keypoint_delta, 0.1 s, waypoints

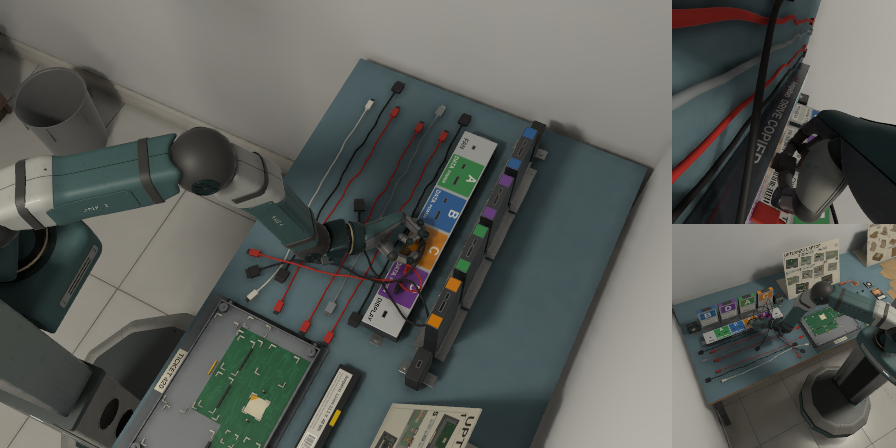R 71 1387 624, 79 45 -43, 51 -7 86, 7, tips 11 32 105, 18 63 108, 6 45 62. Base. Camera 1431, -7 89 45, 100 7 0

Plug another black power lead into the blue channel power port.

R499507501501504506495505495t509525485i504476484m500499500 B500500499
